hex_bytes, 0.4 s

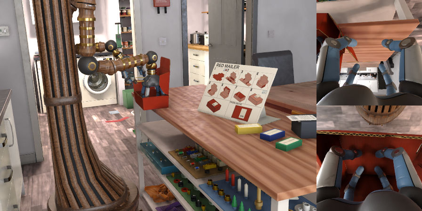R -54 493 2063, 0 100 -1, 45 1 89, 62, tips 0 -43 177, 39 0 177, 0 39 176, -39 0 177. L -163 375 2326, 56 81 15, -74 41 53, 104, tips 0 62 179, 62 1 179, 0 -62 179, -62 0 179. Base. Camera 512, -1 24 97, 100 5 0

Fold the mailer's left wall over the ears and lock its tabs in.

7FA7FE802800800800A668008008008008008008008008008008008009E457273477F8A87FC84F8007C58007CC80780380083A7FF8448007FF800800800
